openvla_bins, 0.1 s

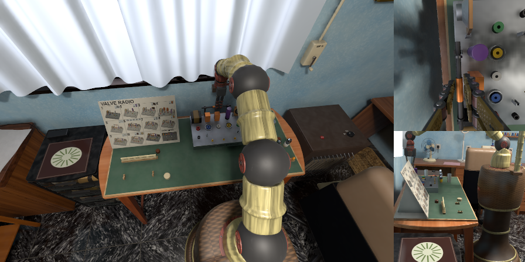R 133 -164 1103, 1 57 82, 12 81 -57, 19. Base. Camera 959, 0 -57 -82

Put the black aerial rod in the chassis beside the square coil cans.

128 128 128 128 128 128 53 128 128 128
